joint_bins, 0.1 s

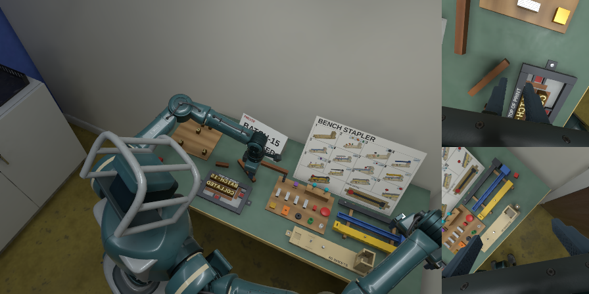R joints 125 55 -97 53 -90 102 -172, 530 -517 384, 29 -5 -96, -20 -98 -1, 110. L joints 102 13 -110 80 105 -75 0, 498 24 108, 0 0 -100, -90 -44 0, 27. Torso joints 353. Base. Camera -37 -395 1203, 38 45 -81, 76 -65 1

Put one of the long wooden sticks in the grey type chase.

128 128 128 128 128 128 128 255 129 125 125 121 132 130 163 63 128 128 128 128
